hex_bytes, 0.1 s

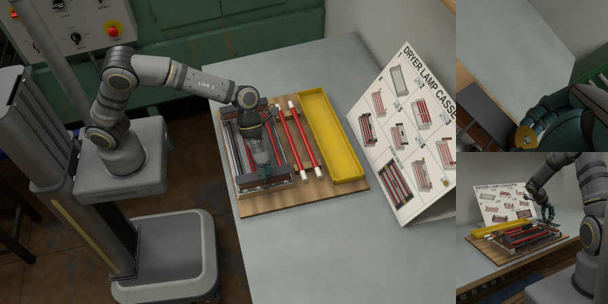R -23 911 651, -1 100 0, 19 0 -98, 21, tips 14 22 104, 20 55 105, 5 56 105. Base. Camera 1009, -11 78 62, 99 13 0

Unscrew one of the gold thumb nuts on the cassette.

8008008008038185B8ED5800800800800800800800800800800800800
